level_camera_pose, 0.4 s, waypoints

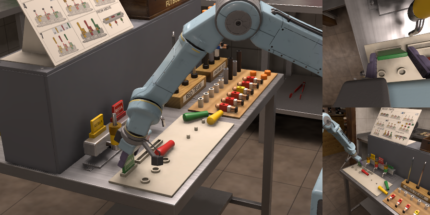R -131 687 1252, -38 91 20, 44 -1 90, 63. Base. Camera 741, -2 39 92, 100 4 0
R467672563462591520544499590063 B500500500

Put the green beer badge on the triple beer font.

R467672564463591519545500589047
